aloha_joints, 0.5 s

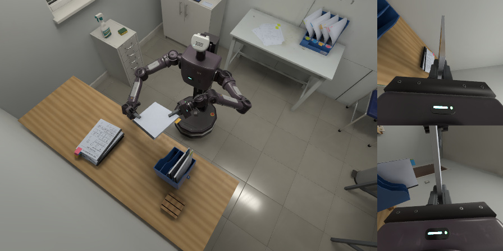R joints 72 41 -83 59 48 54 -151, 685 -151 1098, 24 85 47, -7 -47 88, 9. L joints 100 50 -64 104 -49 -11 -7, 625 62 1206, 77 -59 -25, -7 -47 88, 9. Torso joints 592. Base. Camera 1116 398 2256, -41 -18 -89, -46 89 3
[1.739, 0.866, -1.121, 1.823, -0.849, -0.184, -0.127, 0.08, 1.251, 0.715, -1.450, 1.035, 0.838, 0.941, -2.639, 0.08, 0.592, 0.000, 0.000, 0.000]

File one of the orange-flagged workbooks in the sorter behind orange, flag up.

[1.739, 0.866, -1.121, 1.824, -0.850, -0.184, -0.126, 0.00, 1.253, 0.717, -1.452, 1.040, 0.838, 0.937, -2.639, 0.33, 0.592, 0.000, 0.000, 0.000]
